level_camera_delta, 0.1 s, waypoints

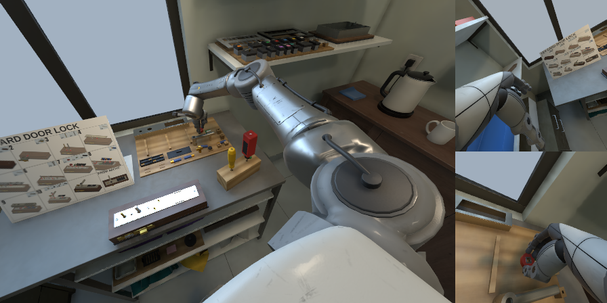R -147 607 756, 0 100 2, 10 -2 99, 25, tips 15 30 134, 26 72 135, 7 71 135, -11 46 61. L -619 195 -130, 0 100 0, 63 0 -78, 104, tips 9 10 133, 25 -112 135, 7 -113 135, -11 -113 131. Base. Head -39 46. Camera 661, 0 72 70, 100 0 0

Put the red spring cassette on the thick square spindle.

R481434443500501500486t501515496i499491498m500494497r500500500 L500500500500500500500 B499499500 E504500
